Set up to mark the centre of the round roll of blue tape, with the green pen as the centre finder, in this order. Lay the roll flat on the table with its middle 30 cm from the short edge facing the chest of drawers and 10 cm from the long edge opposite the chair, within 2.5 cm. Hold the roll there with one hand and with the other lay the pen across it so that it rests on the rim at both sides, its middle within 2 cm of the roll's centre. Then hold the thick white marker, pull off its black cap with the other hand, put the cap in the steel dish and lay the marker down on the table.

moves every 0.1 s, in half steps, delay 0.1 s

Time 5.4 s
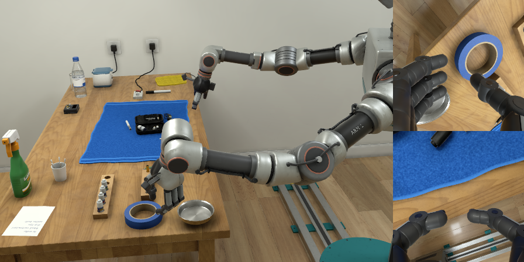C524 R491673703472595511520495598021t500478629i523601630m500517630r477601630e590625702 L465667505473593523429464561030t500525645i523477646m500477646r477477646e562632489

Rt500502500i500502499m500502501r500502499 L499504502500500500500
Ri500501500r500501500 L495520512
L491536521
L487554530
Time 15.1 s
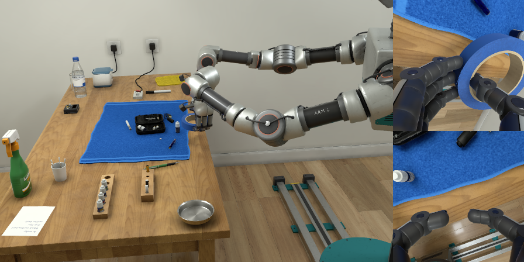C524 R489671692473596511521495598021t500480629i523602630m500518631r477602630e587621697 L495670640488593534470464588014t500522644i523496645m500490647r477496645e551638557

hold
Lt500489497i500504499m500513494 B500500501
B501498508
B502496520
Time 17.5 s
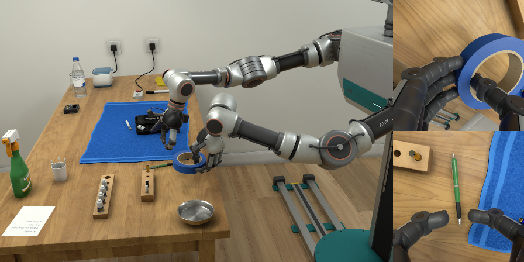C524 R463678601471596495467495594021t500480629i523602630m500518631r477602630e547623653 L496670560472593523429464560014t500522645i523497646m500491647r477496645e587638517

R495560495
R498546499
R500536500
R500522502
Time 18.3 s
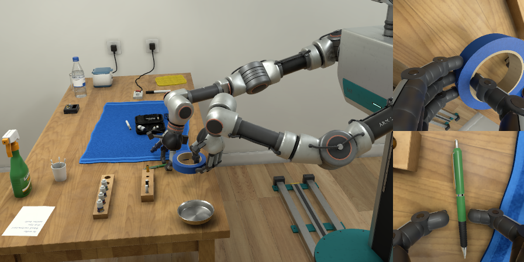C524 R462693600471595495467494594021t500480629i523602630m500518631r477603629e548625648 L496670560472593523429464560014t500522645i523497646m500491647r477496645e587638517

R500506500
R500510500r500502498
Rr500503497
hold
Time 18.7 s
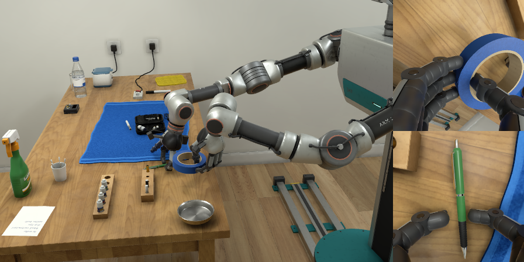C524 R462693600470595496467494594020t500480628i523602630m500518631r477603629e548625647 L496670560472593523429464560014t500522645i523497646m500491647r477496645e587638517

Rt500499501r500502498
Rr500501498
Rt500501501m500497500r500499500
Rt500504501m500495500
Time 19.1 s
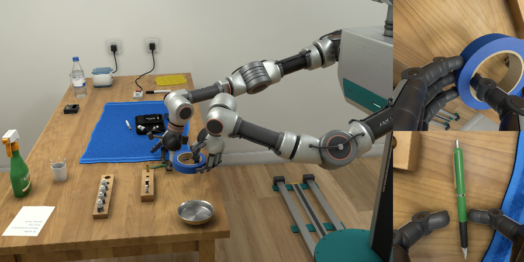C524 R462693600470595495467494594020t500481628i523602630m500518631r477603628e548625647 L496670560472593523429464560014t500522645i523497646m500491647r477496645e587638517

Rm500495500
Rt500504501m500495500
Rt500503501m500495500
Rt500503501m500495500
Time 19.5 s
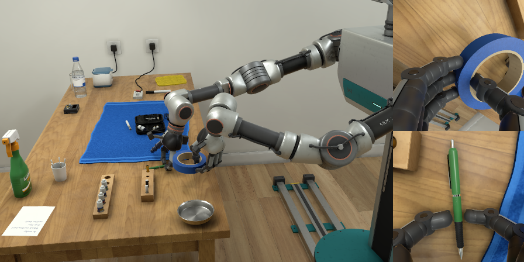C524 R462693600470595496467494594010t500485628i523602630m500513631r477603629e548625647 L496670560472593523429464560014t500522645i523497646m500491647r477496645e587638517

Rt500503501m500495500
Rt500503500m500495500
Rt500500499m500497498
Rt500503498i500497502m500494496r500497503
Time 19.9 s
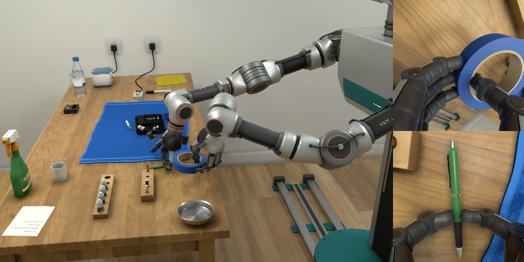C524 R462693600470595496467494594005t500487629i523602630m500509632r477602629e548625647 L496670560472593523429464560014t500522645i523497646m500491647r477496645e587638517

Ri500494505m500494496r500494505
Ri500494505r500492507
Ri500494505
Ri500494505r500493506
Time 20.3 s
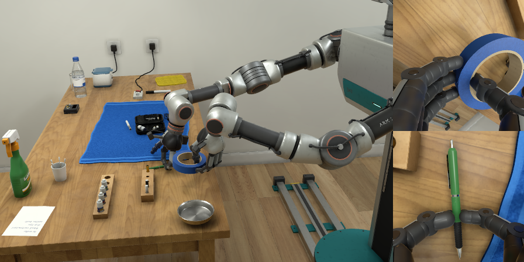C524 R462693600470595496467494594004t500487628i523597634m500508630r477603629e548625647 L496670560472593523429464560014t500522645i523497646m500491647r477496645e587638517

Ri500494504r500492507
Ri500496502r500491507 L497500505
R500502500 L492502527
R500494500i500496502r500492507 L487508547t500490497i500505498
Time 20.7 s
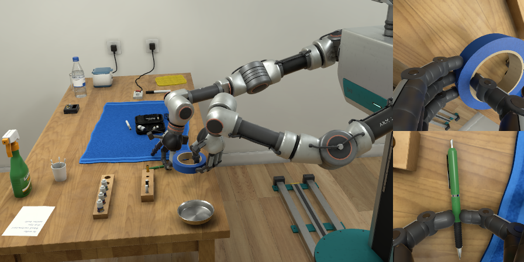C524 R462693600470595497467493594004t500487628i523590639m500508630r477601630e548625648 L496670561472593523429464560014t500522645i523497646m500490647r477496645e586637519

R500482498i500493504r500494505 L487540548500502500500
R501468498r500494505 L491570537498502500500
R502438500m500495498r500494505 L497570519
R508416498498496500500t500502499i500501500r500497502 L500552508500500500500
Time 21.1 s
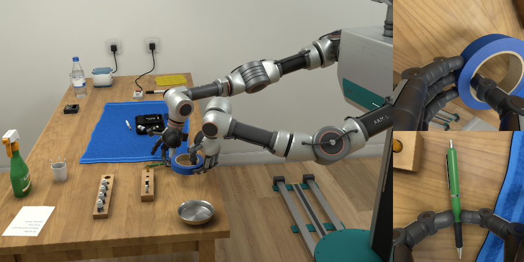C524 R462687600471596495467494594004t500487628i523584642m500509631r477595636e547624651 L493681570473594523429465561012t500521644i523497646m500491647r477496645e585640525

R516422506500482500500 L500536502i500504497m500511495r500506497
R524444513501468498500t500503499i500501499m500494497 L500522502
R529460516503458497500r500497502e496514542 L500510500
R532470515503450495500i500499500r500496503
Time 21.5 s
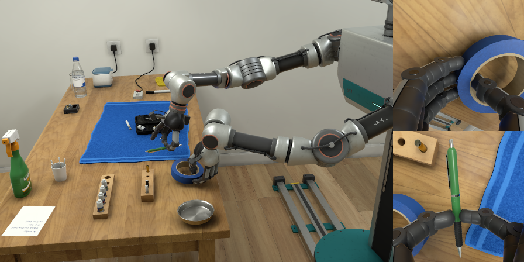C524 R466672602472596491451494587004t500487629i523585642m500508631r477592638e546625662 L493688571473594523429465561012t500522645i523498644m500492646r477497645e586641527

R537474516503448495500i500498501 Lt500489496i500502499m500509496r500503498
R537474518503448495500t500503498r500498501 L500502500
R537476518503448495500r500501499
R537478516501450496500
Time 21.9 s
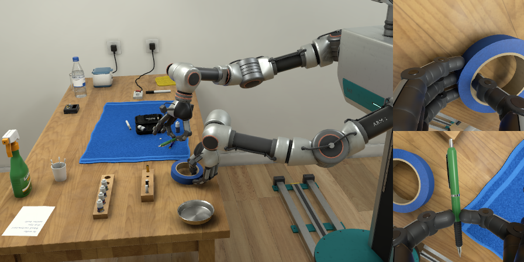C524 R474666605479596484421493562004t500487629i523583642m500508631r477588641e546627671 L493688571473594523429465561012t500523645i523498644m500493646r477497644e586641526

R532480515501456496500r500499501
R524484513501466498500
R512492505501482498500
R504500501500494498500r500502498
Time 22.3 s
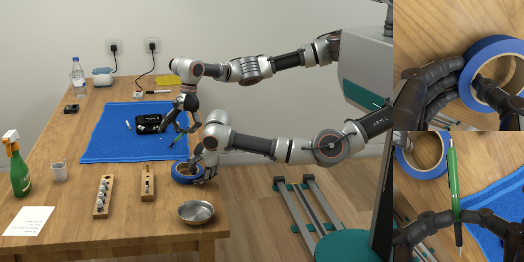C524 R481662608486597480407494536004t500487629i523583643m500508631r477588641e546627676 L493688571473594523429465561012t500523645i523498644m500493645r477497644e586641526

R500500498t500502499i500501500m500496498r500504497
Ri500504498m500497498r500506496
R499502496i500505497r500507495 Lt500491497i500501500m500506498r500502499
R502516473i500505497r500507495 L502502500505500505500t500497499m500502499r500501500
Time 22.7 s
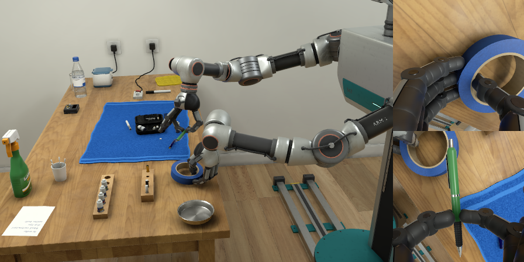C524 R481662608487597479406495535004t500487629i523585642m500508631r477590640e546627676 L493688571473594523429465561012t500523645i523498644m500493645r477497644e586641526

R502530448 L501502498509500510500t500501500i500499500m500499500r500499500
R501534436502500500500 L501500496509500512500t500501500m500499500r500499500
R503534435i500502499 L501500498511500512500t500501500i500497500m500498500r500498500
R503534437 L504498499511500512500t500501500i500497500m500498500r500497500
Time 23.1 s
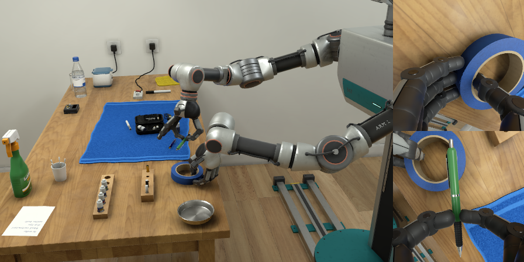C524 R481668596487597480406495535004t500487629i523589639m500508631r477595636e546627665 L493688570467590528432457559017t500526646i523497644m500491646r477496644e590647522

R503532444m500496498 L504498499509500512500t500501499m500498500e522530488
R502518465t500503499i500499501m500495498 L501500498506500507500
R499506488t500503498i500498501m500495497r500499501
hold
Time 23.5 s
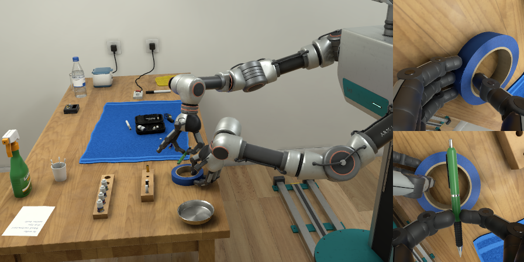C524 R482674586487597480406495535004t500487629i523590639m500508631r477595636e547627657 L494688570461586533435449556021t500527645i523495644m500488646r477494644e593651521

Rt500502499i500499500m500496498 L500500502
Rr500500499
Ri500501499r500501499
R502508500i500502499r500501499 Lt500495500i500501502m500503501r500500502
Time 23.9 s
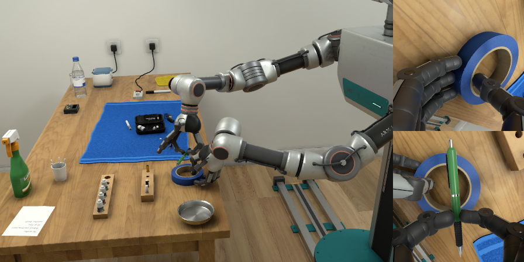C524 R481674586487597480406495535004t500487629i523588639m500508631r477593637e547627657 L494688570461586533435449556021t500527645i523494645m500488646r477493644e593651521

R507524494r500497502e505518497
R510536489e509526494 Lt500501500m500504500r500501501
R510540489 Lt500499499i500499500m500501499r500499500
R508536492 Lt500495499i500500499m500502499r500500499
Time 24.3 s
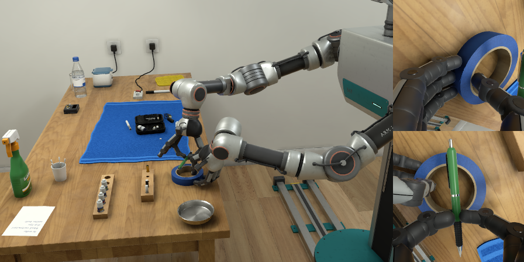C524 R483679585487597480406495535004t500487629i523590638m500508631r477592638e548631656 L494688570461586533435449556019t500526645i523495646m500490647r477493646e593651520

R507528494 L498500500
R503520497498500500500 Lt500494499
R501516498 Lt500496499m500503499
R500510498 L500500500i500501500
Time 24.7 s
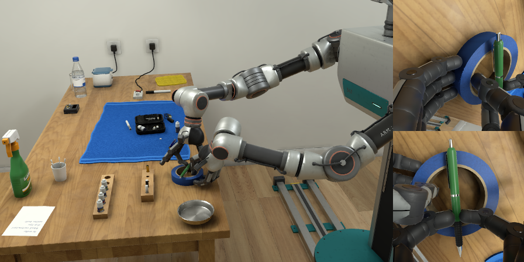C524 R484685584487597479406495535004t500487629i523590638m500508631r477591638e549634656 L494687570461586533435449556018t500524645i523495646m500489647r477493645e593651521

R500504500
hold
hold
hold
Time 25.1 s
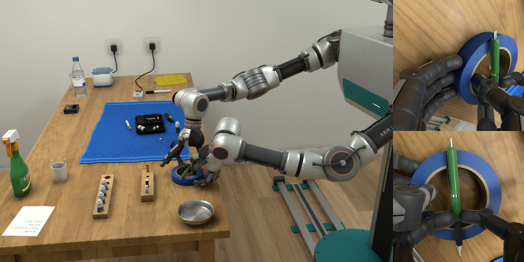C524 R484686584487597479406495535004t500486629i523590638m500508631r477591638e549634656 L494687570461586533435449556018t500524645i523495646m500489647r477493645e593651521

Rt500501499m500498499
Rt500500501m500499500
Rt500499500m500501500
Rt500498500m500502500
Rt500497500m500503500
Rt500496500m500503500
Rt500494500i500505497m500508500r500505497
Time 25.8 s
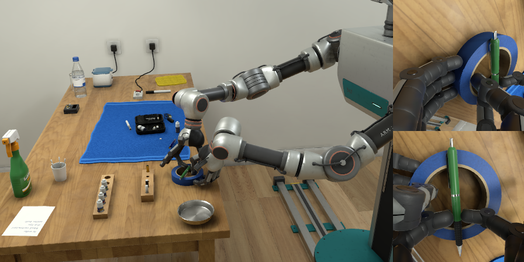C524 R484686584487597479406495535009t500484629i523590638m500511631r477591638e549634656 L494687570461586533435449556018t500524645i523495646m500489647r477493645e593651521

Rt500496500i500508494r500508494
Ri500509493r500508493
Ri500504496m500502499
Ri500506495
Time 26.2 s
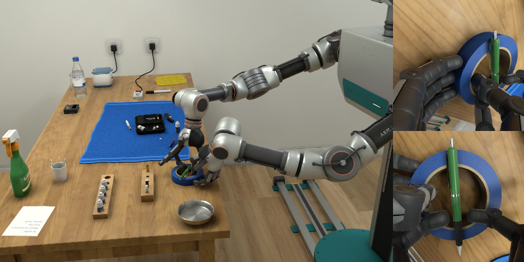C524 R484686584487597479406495535020t500480629i523597634m500518631r477596635e549634656 L494687570461586533435449556018t500524645i523495646m500489647r477493645e593651521

hold
Ri500506494
Ri500503497
Ri500502498
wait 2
Ri500504496
R500496500
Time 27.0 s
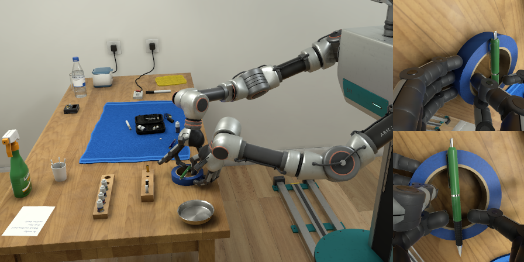C524 R484686584487597479406495535020t500480629i523600631m500518630r477596635e549634656 L494687570461586533435449556018t500524645i523495646m500489647r477493645e593651521

R500488500
R498474500
R495456503
R490438519
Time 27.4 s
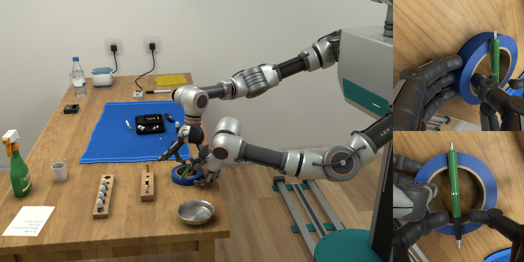C524 R483680584487597479406495535020t500480629i523600631m500518630r477596635e548631656 L494687570461586533435449556018t500524645i523495646m500489647r477493645e593651521

R486428543
R485434565
R491446582502500500500e493490564
R497458581e497498563
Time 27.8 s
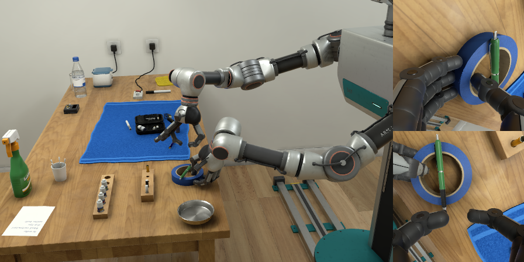C524 R481666598486597480407494535020t500480629i523600631m500518630r477596635e546627668 L494687570461586533435449556018t500524645i523495646m500489647r477493645e593651521

R498468568e500500551
R499480546e500496533
hold
hold
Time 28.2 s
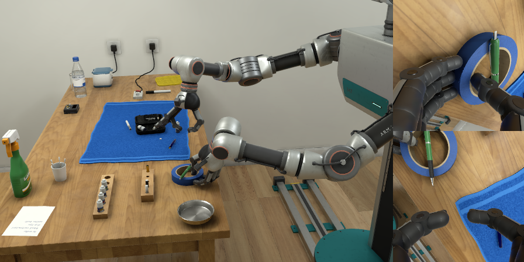C524 R481661608487597480407494535020t500480629i523600631m500518630r477596635e546626676 L494687570461586533435449556018t500524645i523495646m500489647r477493645e593651521

R500500498
hold
Rt500498502i500502498m500502502r500503497
Rt500487512i500496504m500514512r500498502
Rt500468518i500485510m500534518r500492506
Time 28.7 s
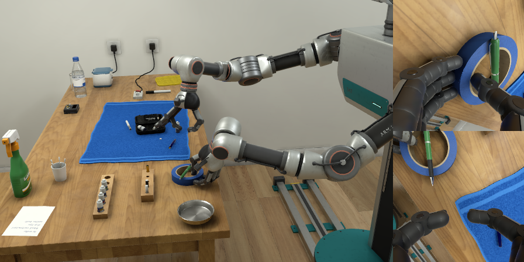C524 R481661608487597480407494535022t500479630i523600632m500519632r477596635e546626676 L494687570461586533435449556018t500524645i523496646m500489647r477493645e593651521

Rt500455514i500477513m500543514r500485509
Rt500458506i500480511m500538505r500485508
Ri500487506r500490505
Rt500485497m500513498r500492503
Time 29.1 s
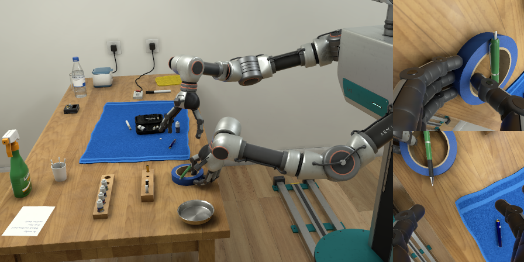C524 R481661608487597480407494535114t500434648i523578645m500565649r477580645e546626676 L494687570461586533435449556018t500524645i523496646m500489647r477493645e593651521

hold
Rm500504499
R502500516500504500500t500504499i500494500m500495499r500493500 Lt500498499m500502499
R504502540500512500500t500510499i500489500m500489499r500488500 Lt500501500m500501500
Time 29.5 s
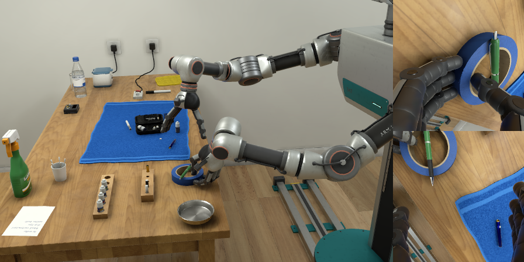C524 R481661608487597480407494535126t500425645i523574647m500573647r477574647e546627677 L494687570461586533435449556018t500524645i523496646m500489647r477493645e593651521

R508502566500518500500t500511500i500488500m500489500r500489500 Li500499500m500499500r500499500
R510502590500524500500t500510500i500489500m500489500r500489500 Lt500502500i500498500m500498500r500498500
R510504600498528500500t500507500i500489500m500488500r500489500 L500498500t500502500i500497500m500497500r500497500
R511502602498528500500t500506500i500489500m500489500r500489500 Lt500503500i500496500m500496500r500496500
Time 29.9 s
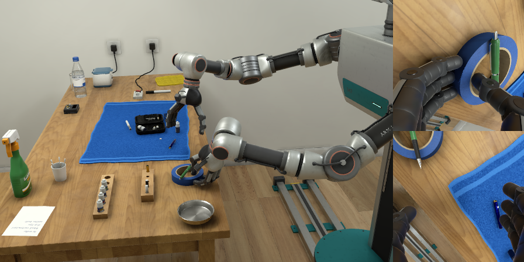C524 R483661625483597482414494550104t500438646i523559647m500559647r477560647e550630693 L494687570461586533435449556021t500526645i523495646m500487647r477492645e593651521

R513502602500528500500t500506499i500489500m500489500r500489500e529514577 L503488497t500506500i500488501m500489500r500488501
R513504602500528498500t500507499i500489500m500489500r500489500e532512572 L507468494t500503500i500484501r500486501
R511504602500528498500t500508499i500489500m500489500r500489500e534506570 L515444486t500501500i500486501
R511502602500528500500t500509500i500488500m500489500r500489500 L525424477t500498500
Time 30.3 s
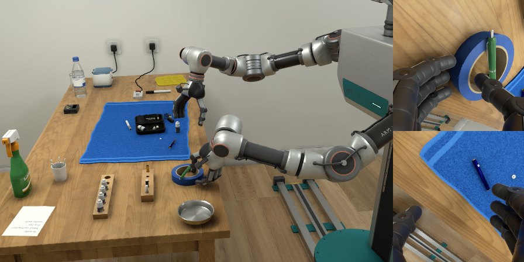C524 R486662648479597485427494568083t500445645i523546647m500545647r477546647e558632711 L495682569461586533435449556034t500530645i523482646m500478647r477481646e593650518

R511502602500528500500t500510500i500488500m500488500r500488500 L523414470499504502500t500496500
R511502602500528500500t500510500i500488500m500488500r500488500 L508408467494512510500t500496500
R510504600500528500500t500510500i500488500m500488500r500488500 L486408466487522515500
R511504602502528500500t500510500i500493500m500493500r500489500 L465410467483530523500e478448487
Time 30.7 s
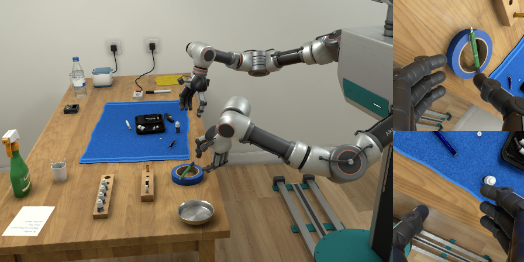C524 R488662671476596490443494582059t500455645i523532647m500531647r477532647e567631726 L498663562458585533441448562033t500527645i523477647m500476647r477477646e592642510

R511504602500528500500t500511500i500494500m500494500r500494500 L455414470482534527500e478448493
R511504602497526503500t500512500i500496500m500496500r500496500 L451416469482534527500e478444495
R513504602497526505500t500512500 L455424470483530525500
R513502602497528505500t500502499m500498499r500498499 L463438476486524520500
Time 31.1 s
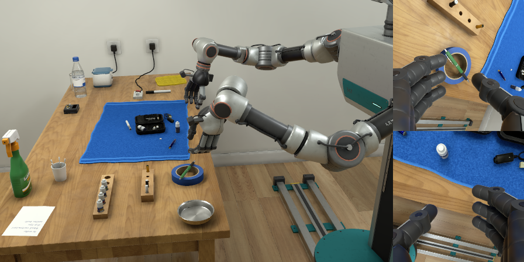C524 R491663694473596494462495592040t500467645i523524647m500524647r477524647e578627739 L488644555450580533470449580032t500526645i523476647m500476647r477477646e587630509

R511502602497528505500t500503499i500497499m500497499r500497499 L476460485491516515500
R510502600497528505500t500505500i500499500m500499500r500499500 L490484494496506507500
R511502602497528505500t500503500i500499500r500499500e548478538
R511504602497526503500t500504500i500498500m500499500r500499500e545472534
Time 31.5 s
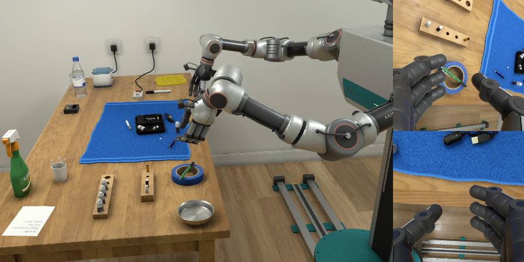C524 R493664717468595498484496599033t500472645i523522647m500522646r477522646e590622749 L483636553447578534483451586032t500526645i523476647m500476647r477477646e586626508

R511504602495526503500t500503500i500501500m500501500r500501500e545466532
R511502602495528505500i500499500m500499500r500499500e542462529
R513502602497528505500i500501500m500501500r500501500
R513502602497528505500i500501500
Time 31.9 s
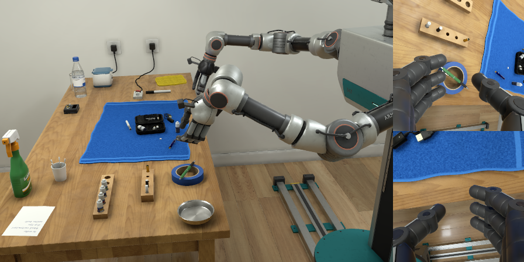C524 R496665740465594502505500600029t500475645i523522647m500522647r477522646e599613755 L483636553447578533483451586032t500526645i523476647m500476647r477477646e586626508

R510502592497526505500
R508502574499520504500
R504502549499514502500
R501500522
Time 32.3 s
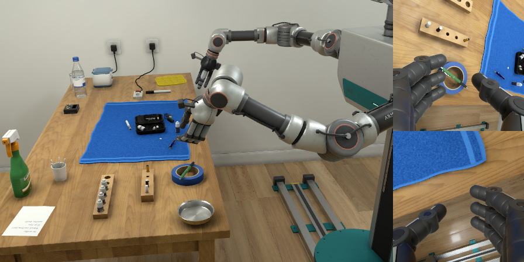C524 R498665759463593506522502598030t500475645i523523647m500523647r477523646e603608757 L484636553447578533483451586032t500526645i523476647m500476647r477477646e586626508

hold
hold
hold
B499498501
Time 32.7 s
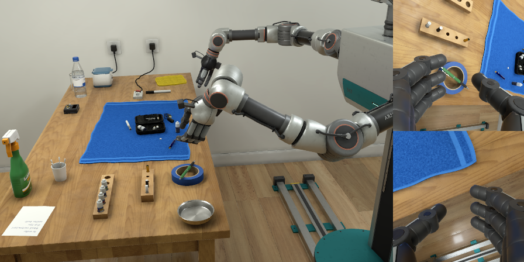C524 R498665761463593506524503597030t500475645i523523647m500523647r477523646e603607757 L484636553447578533482451586032t500526645i523476647m500476647r477477646e586626508

B498492503
B497484507
B496475511
R499504502500500500500 B494467515
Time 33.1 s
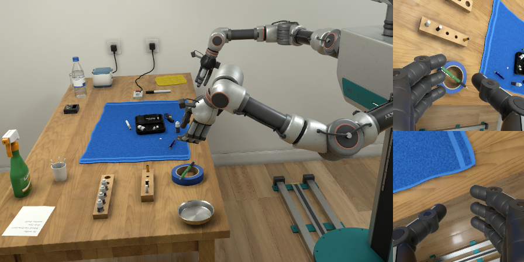C524 R496665762463593506522502598030t500475645i523523647m500523647r477523646e599607762 L484636555446578533481451585032t500526645i523476647m500476647r477477646e587626513

R499504502 B491460519
B490453522
B488447524
B486443526
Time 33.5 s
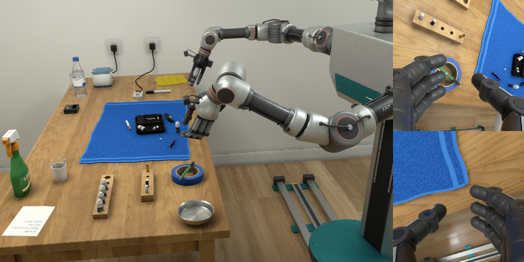C524 R486665771463593504516502599030t500475645i523523647m500523647r477523646e588607779 L487636563444578529476451584032t500526645i523476647m500476647r477477646e593626529

B484440528
B482438530
B480436530
B478436530
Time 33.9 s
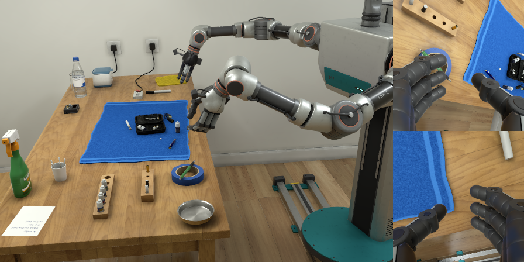C524 R472665783463593501507502600030t500475645i523523647m500523647r477523646e574607800 L492636576442578524469451581032t500526645i523476647m500476647r477477646e601626552

B477438530
B476440529
B476443528
B476448526
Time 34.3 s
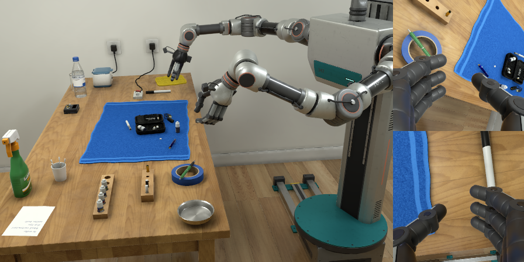C524 R460665794463593497498502600030t500475645i523523647m500523647r477523646e560607820 L498636590440578519461451578032t500526645i523476647m500476647r477477646e610626576

B477453524
B480459521
B482466518
B485473514
